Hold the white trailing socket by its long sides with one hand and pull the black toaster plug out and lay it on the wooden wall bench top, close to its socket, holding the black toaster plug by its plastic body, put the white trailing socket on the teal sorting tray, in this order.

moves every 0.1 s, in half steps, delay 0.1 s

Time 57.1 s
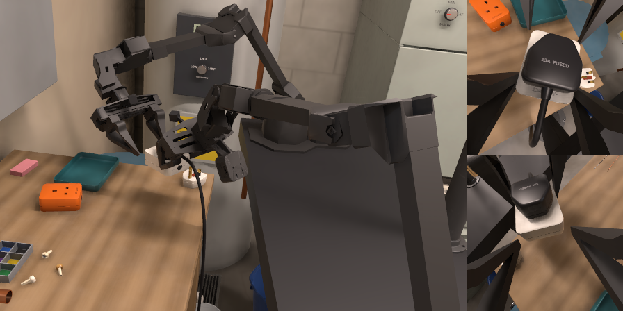C527 R471609457559566454435505424066 L480607447460582541567495574059

R538458464
R532454467491500507500
R525452473
R519452478
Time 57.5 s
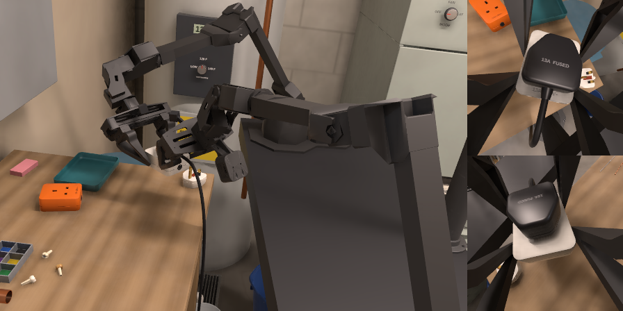C527 R477611452560565453435505424066 L480607447460582541567495574059

R514450483
R507450489491500507485
hold
hold
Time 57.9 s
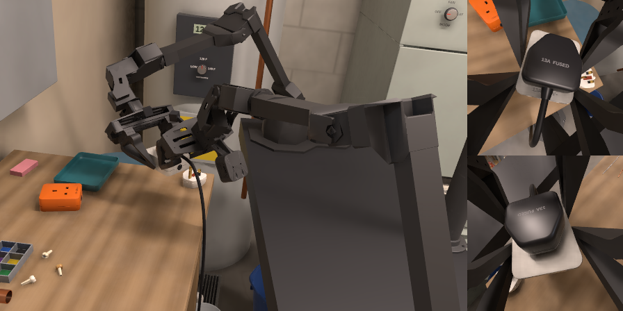C527 R479611450560565453435505424059 L480607447460582541567495574059

hold
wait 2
L493472507506500505510
hold
hold
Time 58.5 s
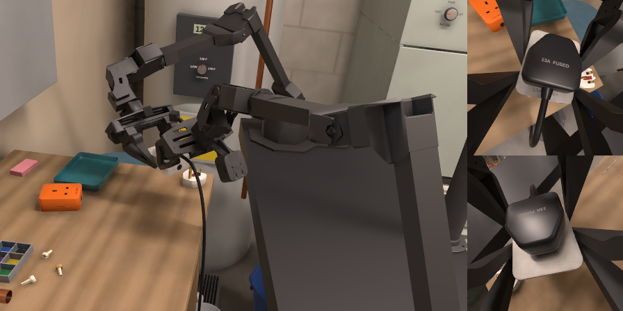C527 R479611450560565453435505424059 L479607447460582541567495574066

hold
L495462508
L495442508508500503500
L495436510506502501500
L493440509502502498500
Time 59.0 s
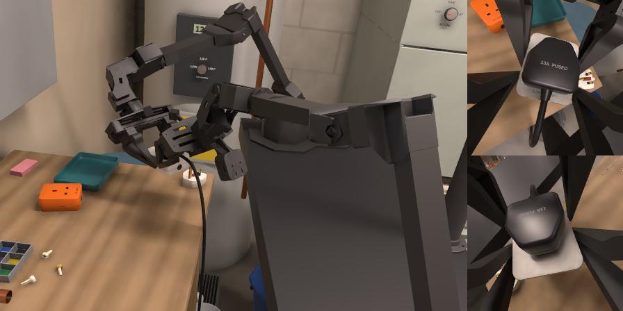C527 R479611450560565453435505424059 L479605447460582541567495574066

L491450509500500496500
L487464509497498494500
L487476509495498493500
L489474509495500493500
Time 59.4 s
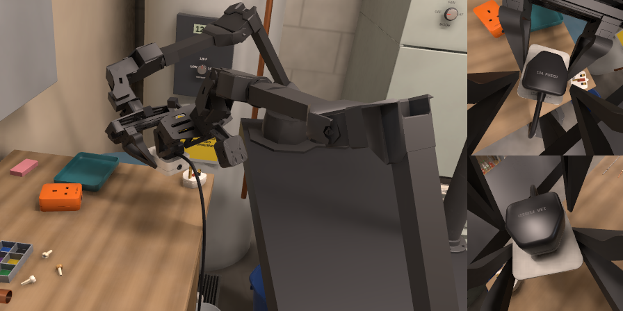C527 R479611450560565453435505424059 L479601448463584540567494574066

L491474509
L493474507
hold
hold
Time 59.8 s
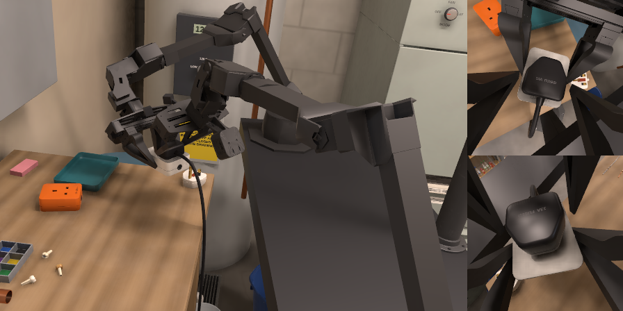C527 R479611450560565453435505424059 L478600449466586537567494574066

hold
L494488503504500502489
L492498501
L490502501
